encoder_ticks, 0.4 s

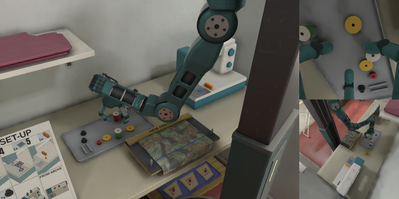R joints -27 17 94 -49 -110 -106, 451 83 73, -2 -12 -99, -39 91 -11, 59, tips 0 -38 144, 33 19 144, -33 19 144. Torso joints 677. Base. Camera -260 671 771, 56 -62 -55, -75 -66 -2
1741,2238,3118,1485,802,848,59,0,-38,144,33,19,144,-33,19,144,677,0,0,2048

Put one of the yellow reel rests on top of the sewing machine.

1675,2270,3017,1570,835,983,60,0,-38,144,32,19,144,-33,19,144,677,0,0,2048
